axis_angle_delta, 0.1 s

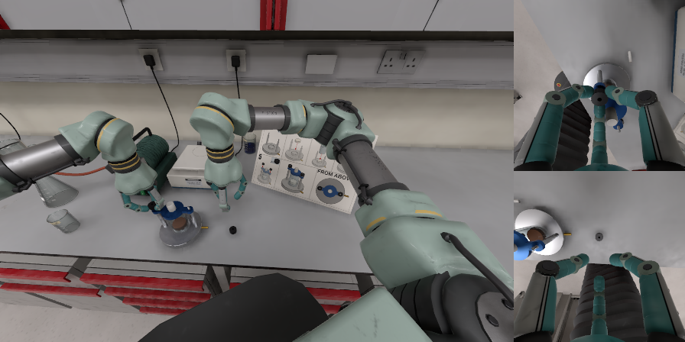R 430 -91 179, 0 0 -100, -81 -59 0, 37, tips 0 -26 147, 23 13 147, -23 13 147. L 534 119 140, 0 0 -100, 95 -30 0, 20, tips 0 18 145, 15 -9 145, -16 -8 145. Base. Head -24 40. Camera 105 -35 552, 70 -31 -65, -41 -91 0

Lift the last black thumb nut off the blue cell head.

right position: 0.0 0.0 0.0; rotation: -1.00 0.05 -0.04 0.1; gripper: 3.8; thumb: 0.0 -0.1 0.0; index: 0.1 0.0 0.0; middle: -0.1 0.0 0.0
left position: 0.3 0.9 1.8; rotation: 0.00 0.02 -1.00 3.0; gripper: 0.5; thumb: 0.0 -0.8 -0.3; index: -1.2 0.6 -0.6; middle: 1.3 0.7 -0.7
base: 0.0 0.0 0.0
